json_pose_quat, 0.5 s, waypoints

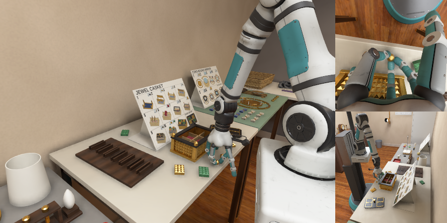R 300 -241 16, 0 0 -100, 87 50 0, 12, tips 0 -15 146, 99 -32 140, 8 11 147, -8 11 146, -99 -32 140. Base. Camera 221 559 518, 35 -87 -35, -92 -38 5
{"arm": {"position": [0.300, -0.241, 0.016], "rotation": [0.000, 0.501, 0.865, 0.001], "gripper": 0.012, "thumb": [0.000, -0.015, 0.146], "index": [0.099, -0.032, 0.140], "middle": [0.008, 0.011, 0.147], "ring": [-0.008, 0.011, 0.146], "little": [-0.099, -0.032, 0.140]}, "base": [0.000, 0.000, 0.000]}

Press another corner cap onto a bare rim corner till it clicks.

{"arm": {"position": [0.304, -0.259, 0.068], "rotation": [0.000, 0.539, 0.842, 0.001], "gripper": 0.000, "thumb": [0.000, -0.001, 0.138], "index": [0.090, -0.029, 0.145], "middle": [0.000, -0.001, 0.139], "ring": [-0.001, 0.002, 0.139], "little": [-0.089, -0.029, 0.146]}}
